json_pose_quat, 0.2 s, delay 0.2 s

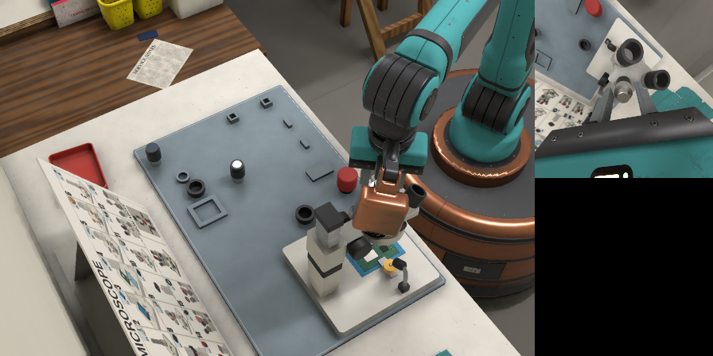R 674 264 252, 1 0 -100, -77 64 -1, 38. Camera 1164 743 1183, -30 -51 -80, -85 53 -2
{"arm": {"position": [0.674, 0.264, 0.252], "rotation": [0.006, -0.423, 0.906, -0.003], "gripper": 0.038}}

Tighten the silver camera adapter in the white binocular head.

{"arm": {"rotation": [0.005, -0.424, 0.906, -0.003], "gripper": 0.000}}
